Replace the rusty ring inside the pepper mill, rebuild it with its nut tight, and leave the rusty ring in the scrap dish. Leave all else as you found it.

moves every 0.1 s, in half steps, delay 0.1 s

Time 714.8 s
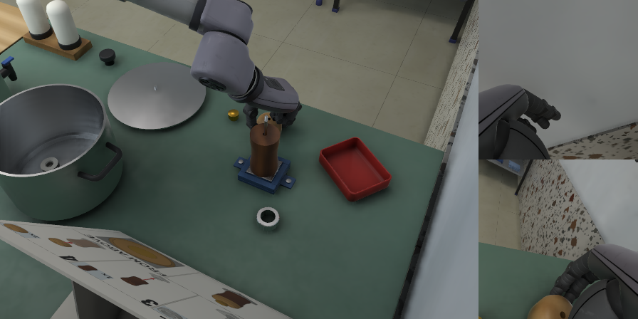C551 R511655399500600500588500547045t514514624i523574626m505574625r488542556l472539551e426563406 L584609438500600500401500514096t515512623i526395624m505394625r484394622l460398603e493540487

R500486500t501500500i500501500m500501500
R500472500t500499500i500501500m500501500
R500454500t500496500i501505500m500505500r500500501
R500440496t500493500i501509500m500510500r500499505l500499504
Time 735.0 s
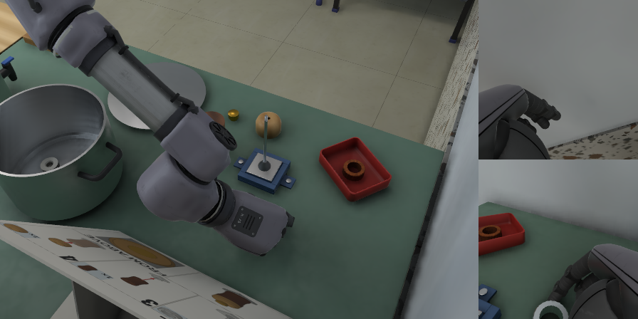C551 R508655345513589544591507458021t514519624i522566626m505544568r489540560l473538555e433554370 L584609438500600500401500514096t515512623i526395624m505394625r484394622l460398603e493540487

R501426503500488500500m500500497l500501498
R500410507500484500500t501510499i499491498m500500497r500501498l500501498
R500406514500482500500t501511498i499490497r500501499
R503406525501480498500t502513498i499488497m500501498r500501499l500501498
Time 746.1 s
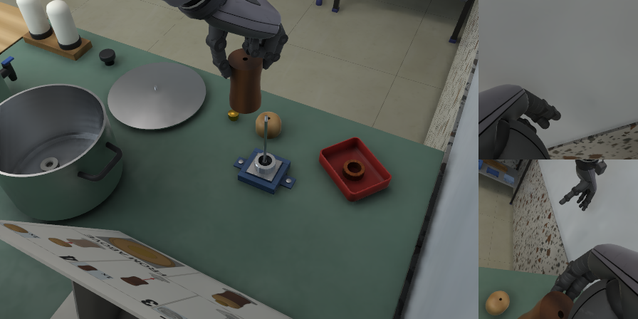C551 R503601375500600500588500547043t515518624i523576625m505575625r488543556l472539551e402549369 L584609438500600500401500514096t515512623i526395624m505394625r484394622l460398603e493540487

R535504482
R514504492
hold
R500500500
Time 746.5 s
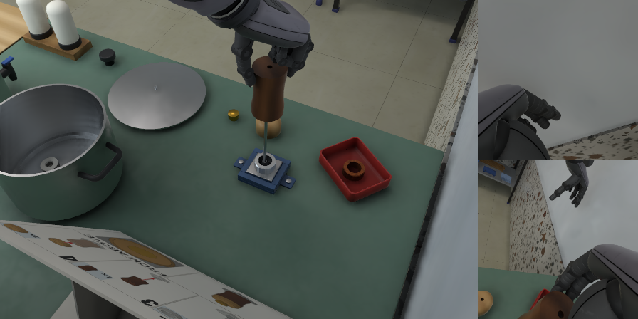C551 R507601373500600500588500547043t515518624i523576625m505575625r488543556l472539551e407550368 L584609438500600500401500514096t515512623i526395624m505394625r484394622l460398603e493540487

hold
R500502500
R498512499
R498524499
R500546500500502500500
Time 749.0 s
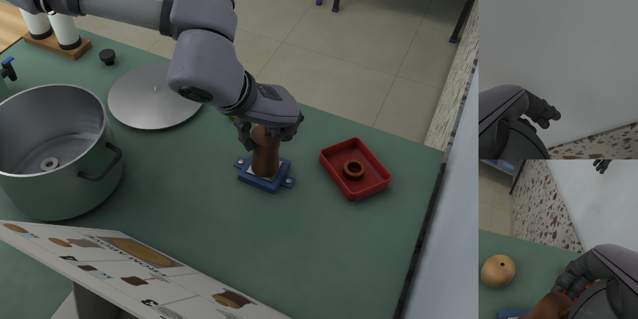C551 R507636373500600500589500546046t515516624i523577625m505576625r488543556l472539551e416558383 L584609438500600500401500514096t515512623i526395624m505394625r484394622l460398603e493540487

R500472500i500501500m500501500
R500450500t500496500i500505500m500505500
R498432499t500493500i501508500m500508500r500498505l500499504
R501432498t500490500i501510500m500510500r500499505l500498506
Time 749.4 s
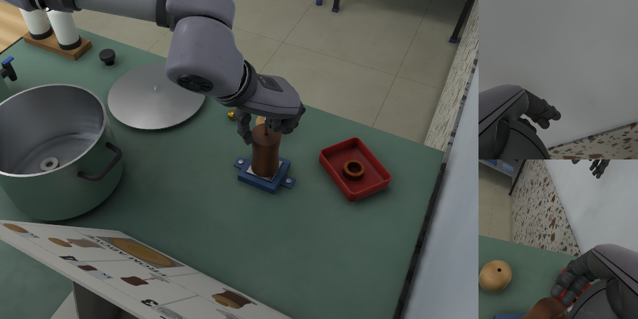C551 R507628373500600500589500546052t515513624i524580625m505580625r488542556l472539551e412557380 L584609438500600500401500514096t515512623i526395624m505394625r484394622l460398603e493540487

R501446503t500490500i501510500m500510500r500500506l500499506
R502474515r500499505l500500504
R503506530i500503500r500499505l500500503
R507538549r500499503
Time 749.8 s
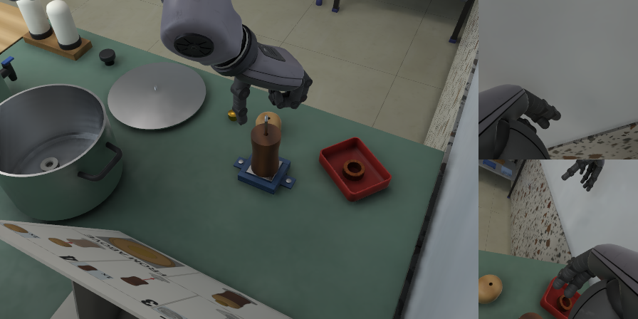C551 R508619374500600500589500546074t515503624i525591625m505591625r489541564l473538558e410557381 L584609438500600500401500514096t515512623i526395624m505394625r484394622l460398603e493540487

R510558560
R509570569
R507574568
R507572561
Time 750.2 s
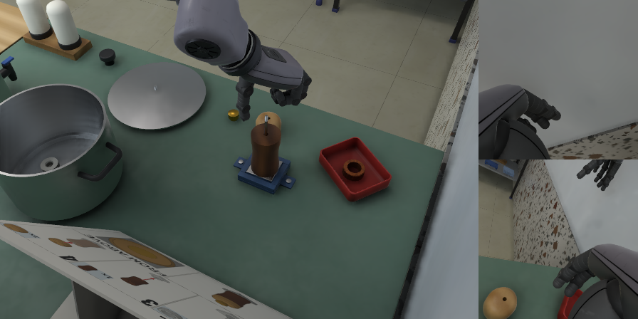C551 R509632387500600500589500546075t515502624i525592625m505591625r489540566l473538559e416561398 L584609438500600500401500514096t515512623i526395624m505394625r484394622l460398603e493540487

R509566557
R506550544
R503530525
R501514510
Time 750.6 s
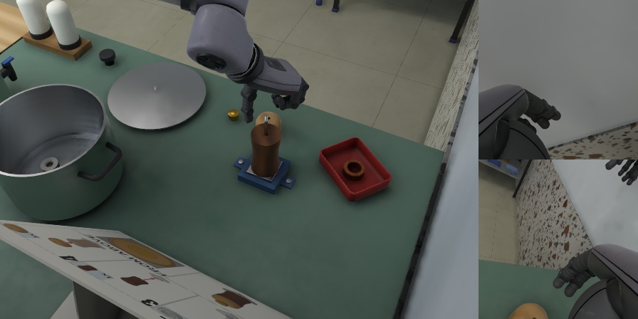C551 R511644398500600500588500547075t515502624i525592625m505591625r489540566l473538559e421563407 L584609438500600500401500514096t515512623i526395624m505394625r484394622l460398603e493540487

hold
hold
hold
hold
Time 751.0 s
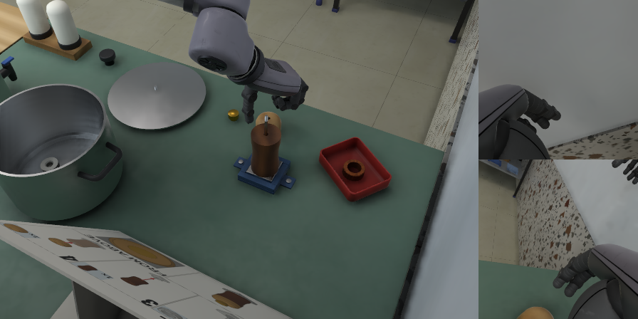C551 R511645399500600500589500547075t515502624i525592625m505591625r489540566l473538559e421563407 L584609438500600500401500514096t515512623i526395624m505394625r484394622l460398603e493540487

hold
R497510501t500504500i500497500m500496500
R496522502t500505500i500495500m500495500
R496532502t500505500m500495500
R499536502t500505500i500495500m500495500
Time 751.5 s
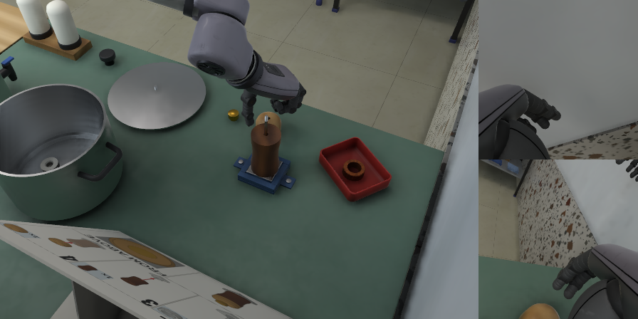C551 R510649399500600500589500547066t515506624i524587625m505587625r489540566l473538559e423563407 L584609438500600500401500514096t515512623i526395624m505394625r484394622l460398603e493540487

R500532500t500505500i500495500m500495500
R500526500t500505500i500495500m500495500
R500514500t500504500i500495500m500495500
Rt500504500i500495500m500495500
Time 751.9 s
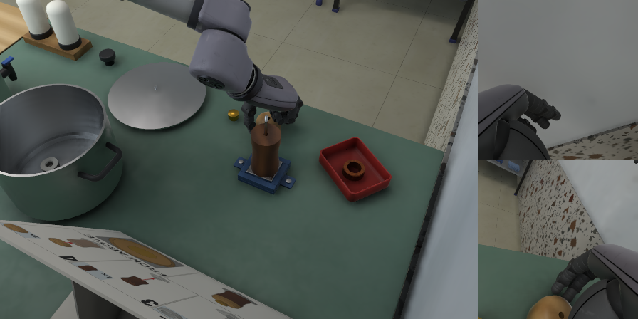C551 R510655399500600500589500547054t515512624i524581625m505580625r489540566l473538559e426563407 L584609438500600500401500514096t515512623i526395624m505394625r484394622l460398603e493540487

Rt500504500i500495500m500495500
Rt500504500i500495500m500495500
Rt500504500i500495500m500495500
Rt500499500i500495500m500495500
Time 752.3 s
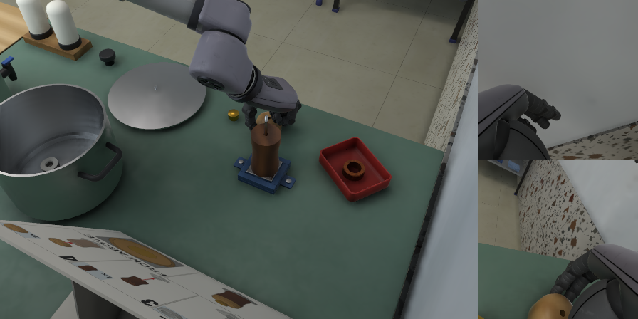C551 R510655399500600500589500547045t515515624i523575626m505574626r489540566l473538559e426563407 L584609438500600500401500514096t515512623i526395624m505394625r484394622l460398603e493540487

Rt500504500i500498500m500499500
Rt501512498i500497499m500497498r500500498l500500498
Rt501519497i500494499m500495498r500500497
R500498500t501518497i499492499m500493498r500500497l500500497
R500488500t501518497i499490498m500490498r500500497
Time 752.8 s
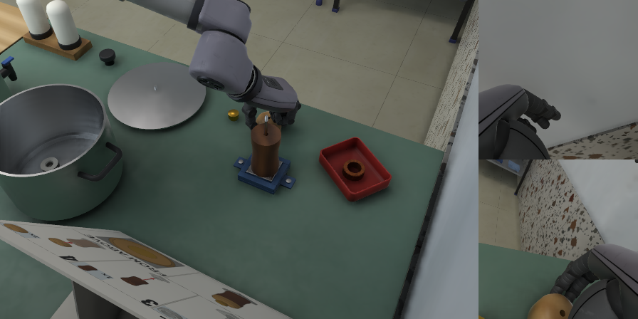C551 R510655399500600500589500547043t515517624i523575625m505575625r489540563l473538558e425563407 L584609438500600500401500514096t515512623i526395624m505394625r484394622l460398603e493540487

R500472500r500500497l500500498
R499448497r500500497l500500498
R500424496t502518497r500501497l500500498
R499408490
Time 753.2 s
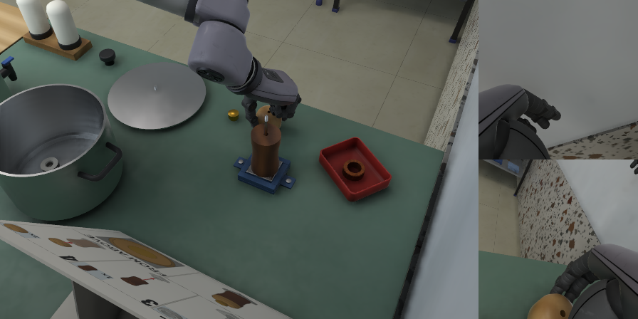C551 R510647399500600500589500547042t514517624i523574625m505574625r489540560l473538555e420562407 L584609438500600500401500514096t515512623i526395624m505394625r484394622l460398603e493540487

R498406485r500501498l500501498
R498402473
R497410463r500501498l500501498
R496420446
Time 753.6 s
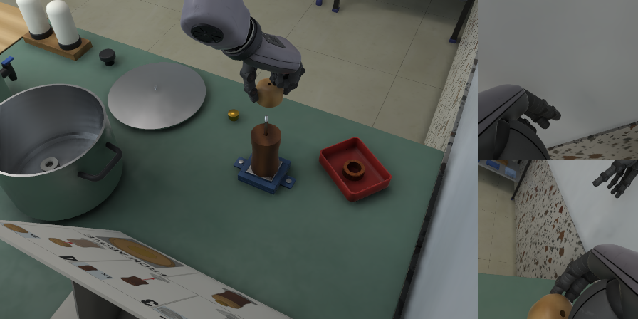C551 R510626395501600499589500546042t515517624i523574625m505574625r488541557l473539553e413561402 L584609438500600500401500514096t515512623i526395624m505394625r484394622l460398603e493540487

R493434432
R491458419r500501499l500501499
R491482419
R496498439
